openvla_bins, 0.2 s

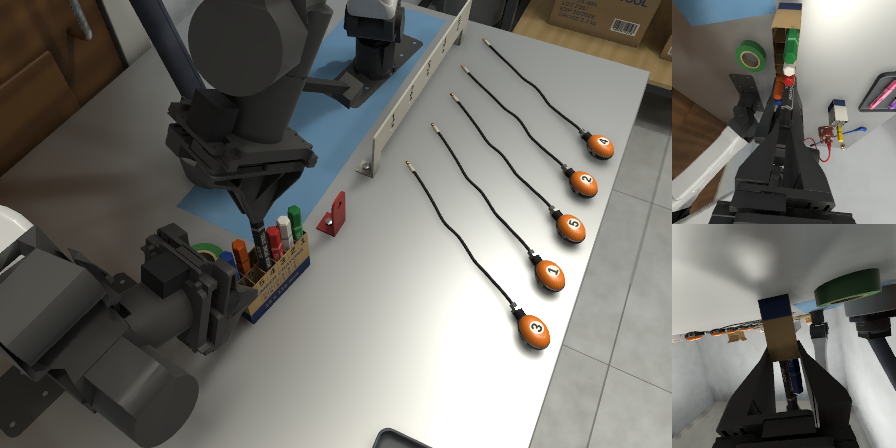R -106 69 576, 58 -39 72, -79 -50 36, 34. L -75 -15 501, -39 78 49, 67 61 -43, 12. Camera 571, -2 -58 -82

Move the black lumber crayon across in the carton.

128 128 128 128 128 128 112 127 120 119 125 128 128 28
